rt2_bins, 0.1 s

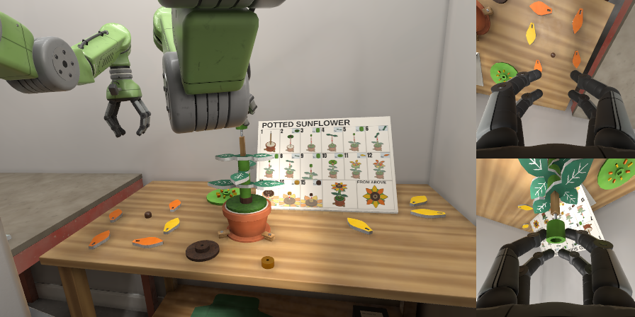R 516 -34 321, 53 -36 -77, 57 82 1, 23, tips 18 -19 147, 18 21 146, -18 11 144, -18 -10 144. L 499 332 284, -1 0 -100, -42 91 0, 45, tips 19 30 147, 18 -30 147, -18 -30 146, -18 30 146. Base. Camera -149 -307 402, 88 40 -26, 39 -92 -7

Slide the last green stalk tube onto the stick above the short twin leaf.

0 128 128 123 128 128 128 238 128 127 128 128 129 128 128 129 128 128 127 128 128 128 128 128 128 128 165 128 128 128 128 128 128 128 128 128 128 128 128 128 128 128
